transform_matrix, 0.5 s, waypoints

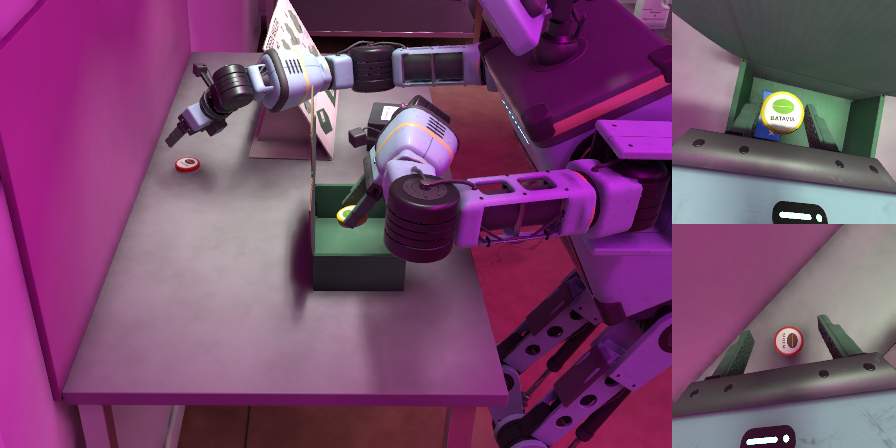R 771 -367 88, 53 -47 -71, -66 -75 0, 85. L 450 28 122, 56 -2 -83, -5 -100 -1, 54. Base. Camera 583 1260 888, -7 -84 -54, -100 8 2
right matrix: 0.534 -0.660 0.529 0.771 -0.467 -0.752 -0.466 -0.367 0.705 0.002 -0.709 0.088; gripper: 0.085
left matrix: 0.830 -0.047 0.556 0.450 -0.044 -0.999 -0.019 0.028 0.556 -0.009 -0.831 0.122; gripper: 0.054
base: 0.000 0.000 0.000

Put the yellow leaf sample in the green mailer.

right matrix: 0.534 -0.660 0.529 0.770 -0.467 -0.751 -0.466 -0.367 0.705 0.002 -0.709 0.087
left matrix: 0.842 -0.052 0.537 0.441 -0.044 -0.999 -0.027 -0.034 0.537 -0.002 -0.843 0.054; gripper: 0.050
